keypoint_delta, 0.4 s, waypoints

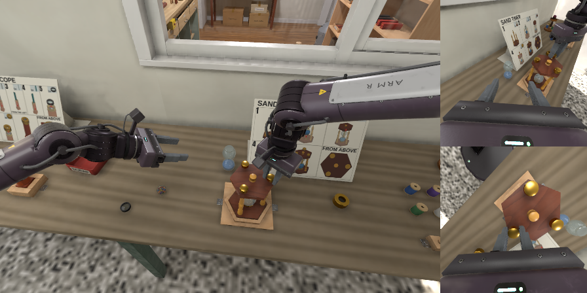R 152 509 347, 0 100 0, -74 0 67, 24. L -122 446 404, 74 53 41, 48 0 -88, 64. Base. Head 6 47. Camera 1520, 0 73 68, 100 0 0

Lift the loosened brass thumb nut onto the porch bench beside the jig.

R501497500495500509504500491 L500500500500500500500500500 B500500500
